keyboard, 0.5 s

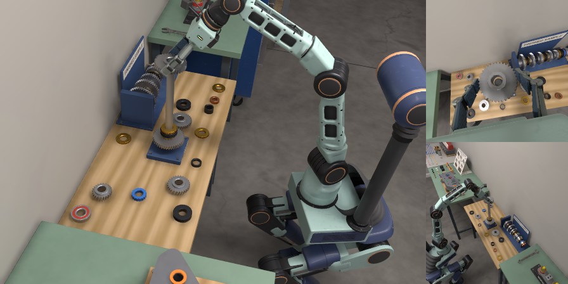R -57 767 1168, -58 81 10, 16 0 99, 93. Base. Camera 1136, 6 68 73, 100 -9 0

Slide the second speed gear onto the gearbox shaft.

> f32 x6
